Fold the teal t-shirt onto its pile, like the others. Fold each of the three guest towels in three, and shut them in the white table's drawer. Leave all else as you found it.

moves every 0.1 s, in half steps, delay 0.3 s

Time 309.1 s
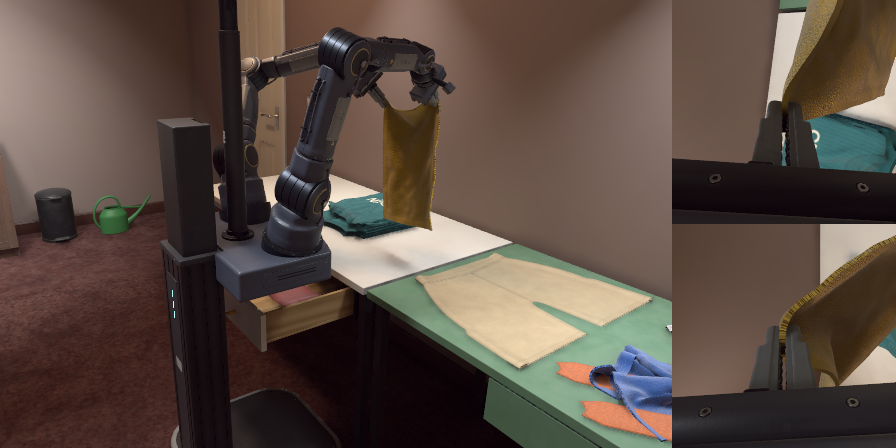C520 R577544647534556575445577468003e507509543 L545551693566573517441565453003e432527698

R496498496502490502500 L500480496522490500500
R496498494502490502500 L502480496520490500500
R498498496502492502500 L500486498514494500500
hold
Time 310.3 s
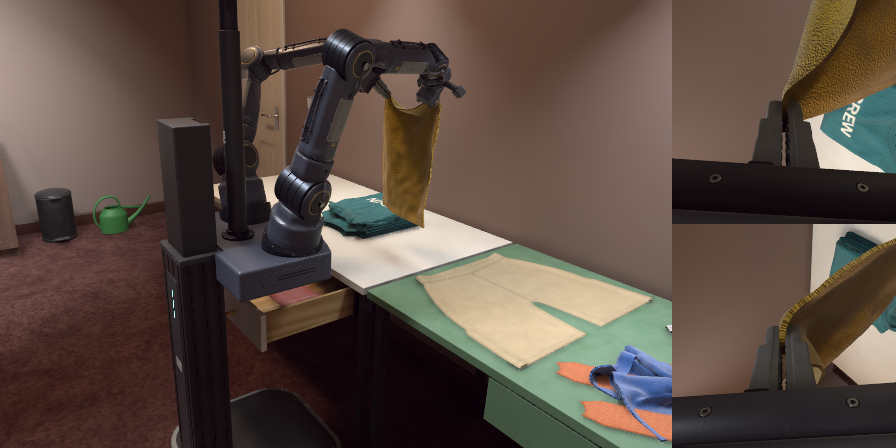C520 R577545646523554581447577464003e509509543 L546544692563564543446577464003e436522690

hold
hold
hold
hold
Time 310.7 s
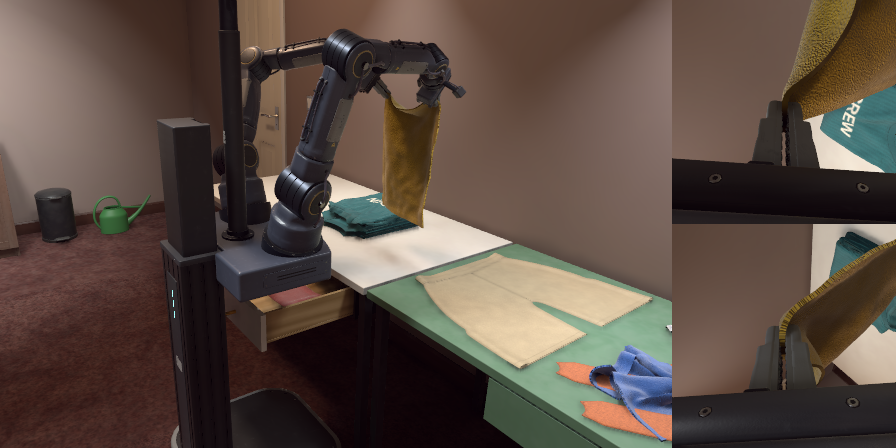C520 R577545646523554581447577464003e509509543 L546544692563564543446577464003e436522690

B500501500
B500505500
B500513500
B500522500
B500529500
B501536500
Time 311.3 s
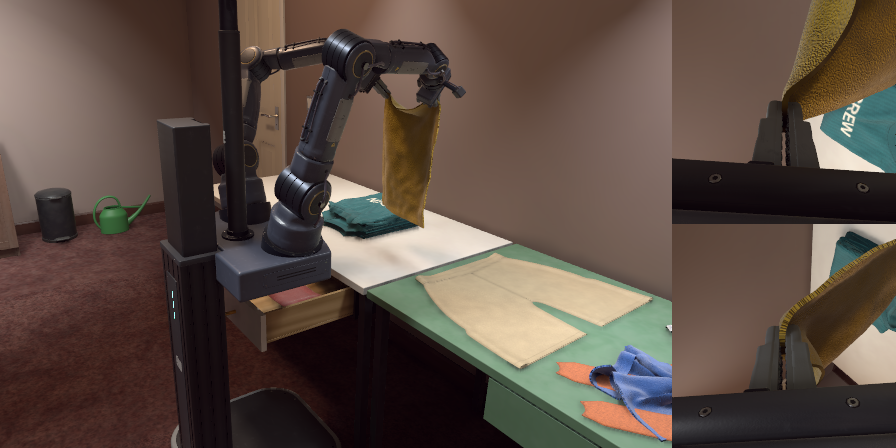C520 R577545647523554581447577464003e507509545 L546544693563564543446577465003e434522692

R496498500 L496498500500500498500 B501543500
B501549500
L496498500 B501555500
Le506506506 B501560500
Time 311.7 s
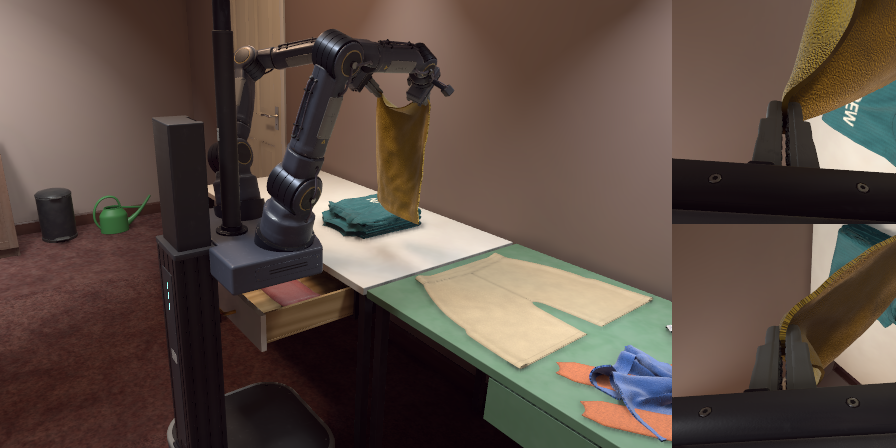C520 R569544659523554581447577464003e499509558 L538544705563564543446577464003e425522705

B500564500
B500567500
B501568500
B501571500
